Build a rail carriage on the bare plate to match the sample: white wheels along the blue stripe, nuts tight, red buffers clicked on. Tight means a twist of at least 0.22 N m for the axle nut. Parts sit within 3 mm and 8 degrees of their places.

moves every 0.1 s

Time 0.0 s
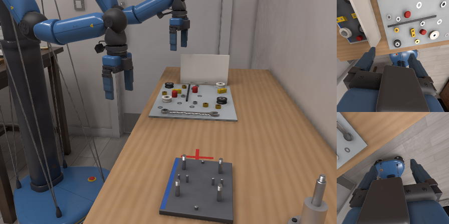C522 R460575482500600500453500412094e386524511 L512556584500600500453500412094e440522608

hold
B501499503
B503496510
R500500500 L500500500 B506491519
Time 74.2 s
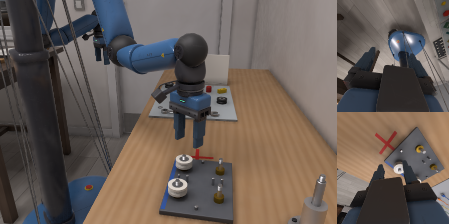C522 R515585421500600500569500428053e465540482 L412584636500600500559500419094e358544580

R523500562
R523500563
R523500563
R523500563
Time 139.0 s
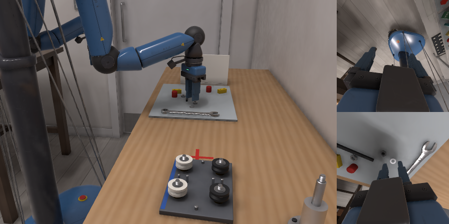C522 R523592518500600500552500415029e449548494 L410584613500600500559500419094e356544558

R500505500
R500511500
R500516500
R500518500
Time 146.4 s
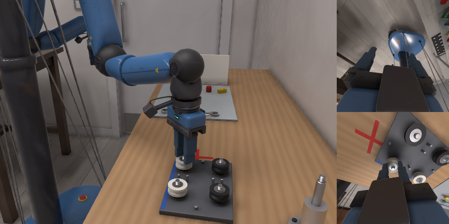C522 R511592409500600500552500415029e458544468 L410584613500600500559500419094e356544558

R500493500500497500500
R500486503500495500500
R502484516500494500500
R504486533500494500500
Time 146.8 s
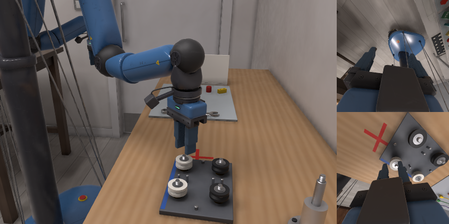C522 R512587414500600500558500419029e458544469 L410584613500600500559500419094e356544558

R507492550500493500500
R508497561500492500500
R509499565501492500500
R509500566501491500500
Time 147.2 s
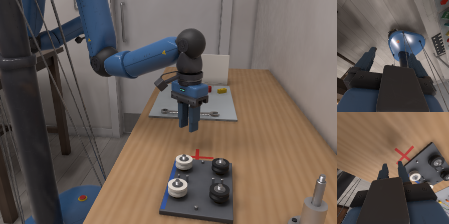C522 R515585441500600500568500426029e451547481 L410584614500600500559500419094e356544558

R509500566501490500500
R509500566501490500500
R509501566501490500500
R509501567501490500500
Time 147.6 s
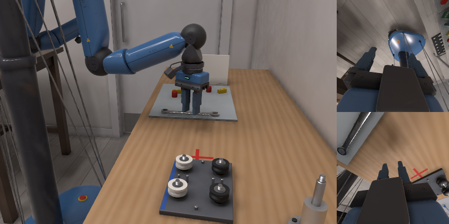C522 R519585470500600499578500438029e445548488 L410584613500600500559500419094e356544558

R509500567501490500500
R509500567501490500500
R510500567501489500500
R510500567501489500500
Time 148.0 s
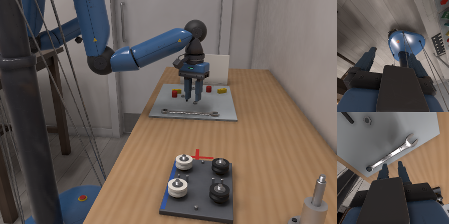C522 R522585496500600499586500450029e446548491 L410584613500600500559500419094e356544558

R509500567501490500500
R509500567501490500500
R510500567501490500500
R510500567501490500500
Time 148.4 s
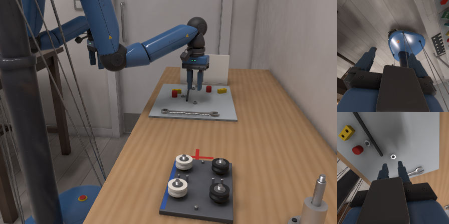C522 R526585526500600499593500464029e455547497 L410584613500600500559500419094e356544558

R510500567501490500500
R510500567501491500500
R510499567501491500500
R510500566501492500500
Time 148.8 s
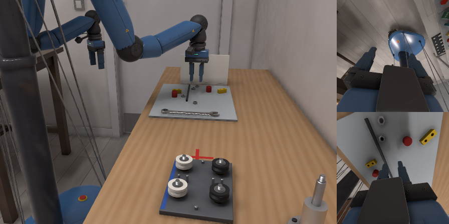C522 R530585555500600499598500478029e466542510 L410584613500600500559500419094e356544558

R509503563501493500500
R508506556501493500500
R506510541501494499500
R504513525502495499500
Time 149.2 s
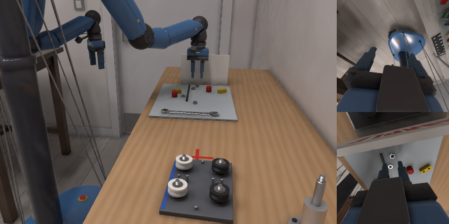C522 R533589580500600499599500489029e475534525 L410584614500600500559500419094e356544558

R502512512
R501508504501499500500
R501504501
hold
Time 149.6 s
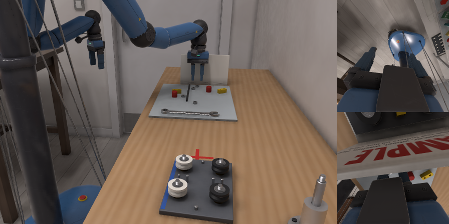C522 R534592582500600500600500491029e476532527 L410584613500600500559500419094e356544558

hold
hold
hold
R499507500500498500500
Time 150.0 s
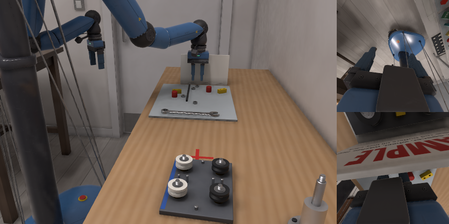C522 R534592583500600500600500491029e476532527 L410584614500600500559500419094e356544558

R499515500500495500500
R500518499
R500516500
R500509500
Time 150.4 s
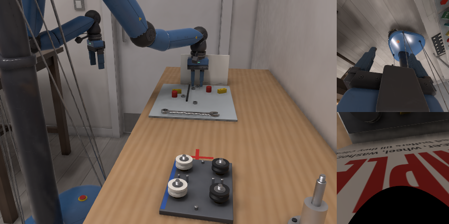C522 R534599582500600500600500495029e476532527 L410584613500600500559500419094e356544558

hold
hold
R500500500500500500471
hold
hold
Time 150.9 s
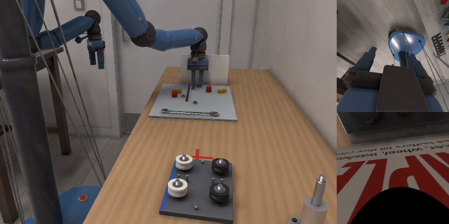C522 R534600582500600500600500495017e477532527 L410584613500600500559500419094e356544558

hold
hold
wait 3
R500485500500499500500
R500471498
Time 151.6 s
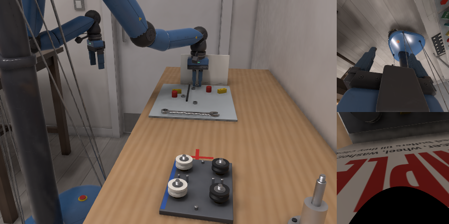C522 R534597583500600500600500496016e476532527 L410584614500600500559500419094e356544558

R499468488500498500500
R498472475
R498482456499498500500
R498492441499497500500
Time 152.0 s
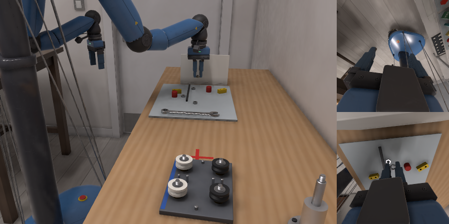C522 R533585571501600500600499499016e473537520 L410584614500600500559500419094e356544558

R498498434500497501500
R497500432499497501500
R497501432499497500500
R498501433499497500500
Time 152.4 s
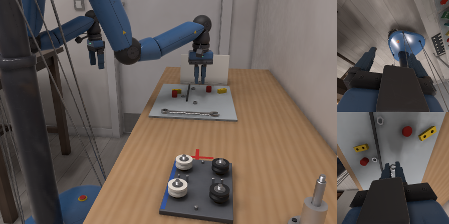C522 R533585546500600501600500503016e464544504 L410584613500600500559500419094e356544558

R497500433499496500500
R497500433499496500500
R498501432499497500500
R498501432499497500500
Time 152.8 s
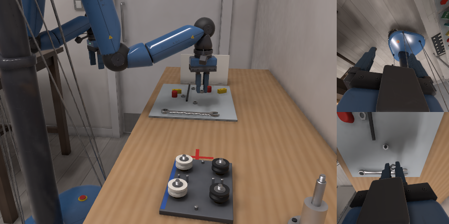C522 R532585512500600501600500509016e456547495 L410584614500600500559500419094e356544558

R498501432499496500500
R497501432499496500500
R497501433499496500500
R498500433499496500500
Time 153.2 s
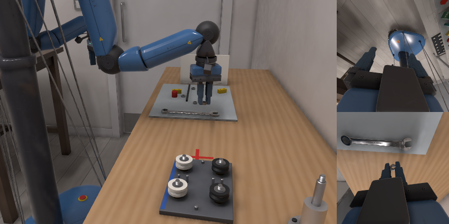C522 R531585483500600501599499515016e454547489 L410584613500600500559500419094e356544558

R498500432499496500500
R498501432499497500500
R498501432499497500500
R498500432499496500500
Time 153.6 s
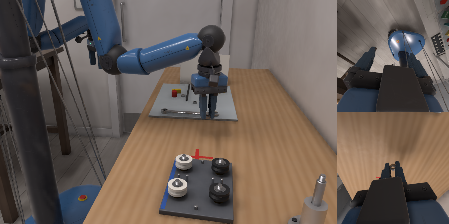C522 R530585453501600501598499520016e459546482 L410584613500600500559500419094e356544558

R497500432499496500500
R497500432499497500500
R498500432499497500500
R498500432499496500500
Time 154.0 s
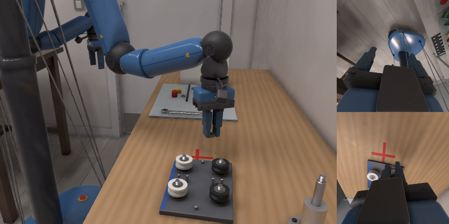C522 R530585427501600501597499524016e466542469 L410584613500600500559500419094e356544558

R498500433499497500500
R498500435499497500500
R498500442499497500500
R497500450499497500500
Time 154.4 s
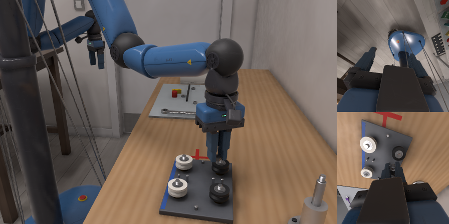C522 R529585395500600501595499530016e474532453 L410584613500600500559500419094e356544558

R498501461
R499501471499498500500
R499502480499498500500
R499503486499498500500
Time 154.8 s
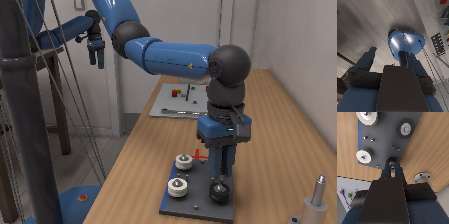C522 R528586382500600501595500533016e477525443 L410584613500600500559500419094e356544558

R499504492
R500503496
hold
hold
